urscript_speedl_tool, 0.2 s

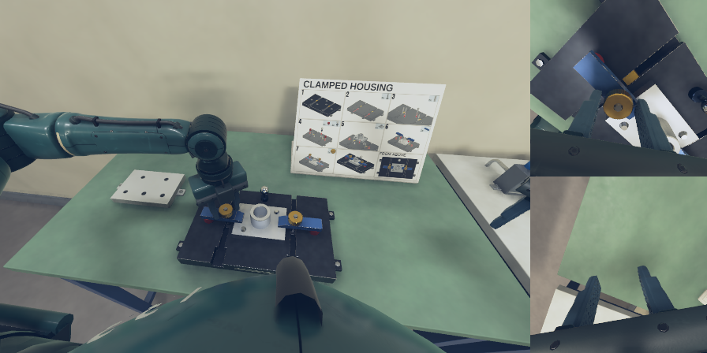R 427 303 160, -1 100 0, -53 -1 85, 48. L -96 402 280, 0 100 -1, 88 0 48, 43. Base. Head 7 46. Camera 488, 0 72 70, 100 0 0

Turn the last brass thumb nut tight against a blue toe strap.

speedl(in_tool([0.000, 0.000, 0.000, 0.00, 0.00, 0.00]), a=5) # right
rq_move(144) # right
speedl(in_tool([0.000, 0.000, 0.000, 0.01, 0.01, -1.30]), a=5) # left
rq_move(184) # left
set_base([0.000, 0.000, 0.00])
set_head([0.00, 0.00])
